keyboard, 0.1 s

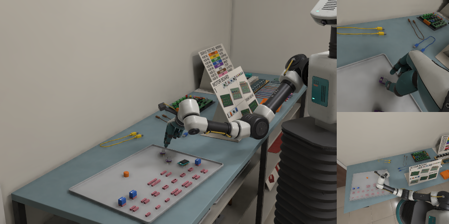R -10 665 1589, -34 94 -3, -8 0 100, 9, tips 15 30 124, 15 64 125, 6 43 74, -10 40 66, -21 39 59. Base. Camera 722, 0 31 95, 100 0 0

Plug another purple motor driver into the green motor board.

> a2 f4
